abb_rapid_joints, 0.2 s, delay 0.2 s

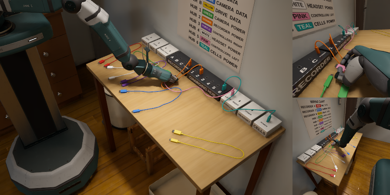R joints -56 82 71 -32 62, 436 630 6, -14 74 -65, 98 20 1, 3, tips 18 35 106, 18 61 108, 6 43 74. Torso joints 699. Base. Camera 1311 -32 897, -63 37 -68, 54 84 -5
MoveAbsJ [-56.3,82.4,70.7,-31.9,62.3], vmax, fine, tool0;
g_MoveTo 2.5;
Set_thumb [18.3,34.8,105.8];
Set_index [17.8,61.4,108.3];
Set_middle [6.4,43.3,74.4];
Set_torso [698.6];
Set_base [0.0,0.0,0.0];

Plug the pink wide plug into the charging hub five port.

MoveAbsJ [-56.9,82.3,71.8,-32.6,62.4], vmax, fine, tool0;
g_MoveTo 3.1;
Set_thumb [15.8,32.6,107.4];
Set_index [17.8,58.4,107.7];
Set_middle [5.5,43.3,74.1];
Set_base [-0.1,0.0,0.0];
